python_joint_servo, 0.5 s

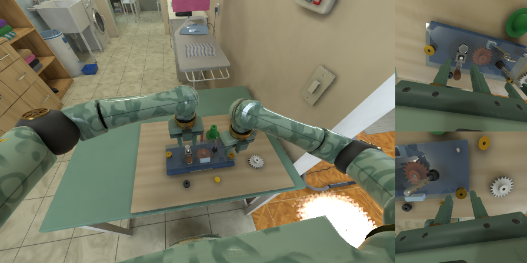R joints 48 42 -57 115 101 -125 96, 400 -200 107, 1 0 -100, 13 -99 0, 36. L joints 82 5 -92 81 110 -103 108, 448 -32 137, -1 1 -100, -2 -100 -1, 40. Torso joints 371. Base. Head -10 51. Camera 129 -14 602, 62 -11 -78, -18 -98 0
right.servo_j([0.831, 0.739, -0.997, 2.010, 1.768, -2.182, 1.671])
right.gripper.move(0.036)
left.servo_j([1.427, 0.088, -1.600, 1.421, 1.915, -1.805, 1.889])
left.gripper.move(0.040)
torso.move(0.371)
base.move(0.000, 0.000, 0.000)
head.move(-0.179, 0.889)

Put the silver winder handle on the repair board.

right.servo_j([0.832, 0.740, -1.000, 2.012, 1.775, -2.181, 1.703])
left.servo_j([1.415, 0.087, -1.604, 1.418, 1.900, -1.796, 1.884])
head.move(-0.180, 0.889)
